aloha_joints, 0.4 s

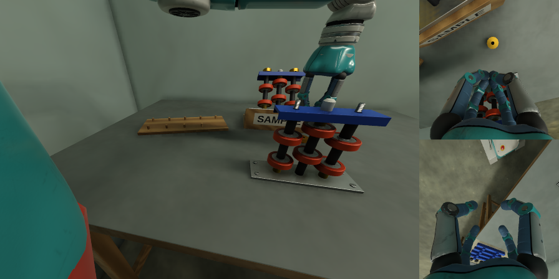R joints 130 80 -119 126 117 -71 37, 356 -285 218, 0 0 -100, 94 33 0, 57, tips 0 -35 123, 35 0 123, 0 35 123, -35 0 123. L joints 87 32 -75 70 -89 89 19, 545 114 111, 0 1 -100, 82 -58 -1, 5, tips 0 9 124, 9 0 124, 0 -10 124, -8 0 124. Torso joints 447. Base. Head 44 30. Camera 142 63 215, 62 60 -50, 69 -72 0
[1.525, 0.561, -1.305, 1.217, -1.550, 1.545, 0.335, 0.04, 0.000, 0.009, 0.124, 0.009, 0.000, 0.124, 0.000, -0.010, 0.124, -0.008, 0.000, 0.124, 2.273, 1.402, -2.078, 2.196, 2.039, -1.247, 0.642, 0.45, 0.000, -0.035, 0.123, 0.035, 0.000, 0.123, 0.000, 0.035, 0.123, -0.035, 0.000, 0.123, 0.447, 0.000, 0.000, 0.000, 0.767, 0.521]

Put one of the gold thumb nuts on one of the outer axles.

[1.493, 0.474, -1.326, 1.030, -1.578, 1.490, 0.144, 0.32, 0.000, 0.027, 0.123, 0.027, 0.000, 0.124, 0.000, -0.027, 0.124, -0.027, 0.000, 0.123, 2.273, 1.402, -2.078, 2.196, 2.039, -1.247, 0.642, 0.45, 0.000, -0.035, 0.123, 0.035, 0.000, 0.123, 0.000, 0.035, 0.123, -0.035, 0.000, 0.123, 0.447, 0.000, 0.000, 0.000, 0.767, 0.521]
